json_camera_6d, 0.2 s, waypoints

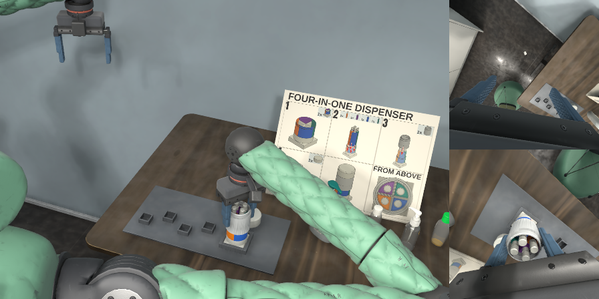R 34 164 1207, -5 82 58, -85 26 -45, 59. L -371 -245 1315, -6 82 57, 100 1 8, 110. Camera 1661, 5 -82 -57
{"right": {"position": [0.034, 0.164, 1.207], "rotation": [0.519, 0.516, -0.682, -0.853, 0.262, -0.451], "gripper": 0.059}, "left": {"position": [-0.371, -0.245, 1.315], "rotation": [-0.064, -0.569, 0.820, 0.996, 0.009, 0.085], "gripper": 0.110}}

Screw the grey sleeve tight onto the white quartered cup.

{"right": {"position": [0.034, 0.164, 1.207], "rotation": [0.091, 0.571, -0.816, -0.994, 0.005, -0.107], "gripper": 0.053}, "left": {"position": [-0.371, -0.245, 1.314], "rotation": [-0.065, -0.569, 0.820, 0.996, 0.009, 0.085], "gripper": 0.110}}
